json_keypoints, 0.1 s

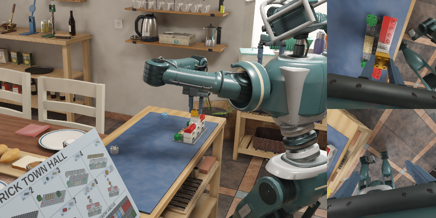R 322 -141 317, 0 0 -100, 0 -100 0, 110. L 340 233 127, 0 0 -100, -77 -64 0, 30. Base. Camera -1013 1104 722, 83 -44 -35, -46 -89 2
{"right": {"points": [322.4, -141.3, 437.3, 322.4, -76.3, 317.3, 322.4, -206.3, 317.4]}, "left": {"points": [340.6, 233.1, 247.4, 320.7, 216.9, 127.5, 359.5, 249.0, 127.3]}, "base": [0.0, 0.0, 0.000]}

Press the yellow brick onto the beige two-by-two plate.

{"right": {"points": [322.7, -141.5, 437.2, 322.7, -76.5, 317.2, 322.7, -206.5, 317.2]}, "left": {"points": [340.6, 234.3, 241.9, 332.4, 227.2, 121.9, 347.8, 240.0, 121.8]}, "base": [0.1, 0.0, 0.000]}
